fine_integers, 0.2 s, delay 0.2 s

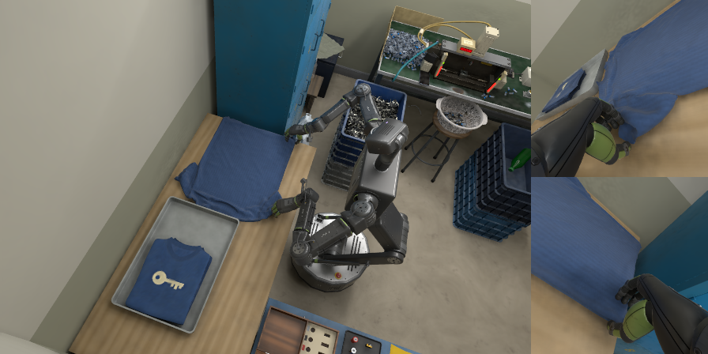R 459 -295 821, 7 0 -100, 100 -2 7, 40, tips 15 20 124, 21 74 125, 4 74 125, -13 75 122, -27 77 110. L 393 173 824, 8 3 -100, -94 -33 -8, 32, tips 15 -23 124, 21 -70 126, 4 -70 125, -13 -71 121, -28 -73 109. Base. Camera 354 1055 2490, 9 -53 -84, -95 -30 9
45894,-29514,82144,22051,21681,703,3954,1514,1976,12438,2102,7418,12538,387,7442,12518,-1252,7503,12169,-2714,7714,10953,39280,17252,82386,-25124,17718,-703,3196,1471,-2334,12427,2076,-7040,12558,390,-7018,12530,-1271,-7070,12131,-2788,-7271,10915,0,0,0

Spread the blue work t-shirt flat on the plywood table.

45953,-29542,81736,22042,21681,700,3949,1508,1947,12440,2098,7388,12546,389,7461,12523,-1254,7484,12166,-2711,7684,10947,39329,17302,81970,-25124,17715,-706,3222,1480,-2308,12471,2073,-7061,12562,389,-7011,12533,-1275,-7119,12114,-2782,-7256,10914,7,13,-1
